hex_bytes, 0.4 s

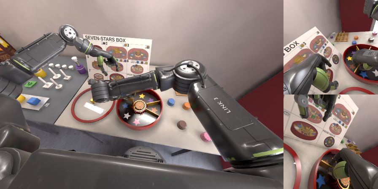R -82 451 315, 6 100 7, 58 -9 81, 0, tips 15 40 124, 16 54 125, 6 45 64, -10 42 57, -22 42 52. L -168 347 420, 20 94 -29, -84 1 -54, 33, tips 15 -14 124, 15 -80 125, 6 -43 74, -10 -40 66, -22 -39 60. Base. Camera 506, 0 80 60, 100 0 0

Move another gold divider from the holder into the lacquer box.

8007F686E800800800FFF8137F37FD800800800800800800800800800800800800800800800800800800A73800800800800800800800800800800800800800800800800800800
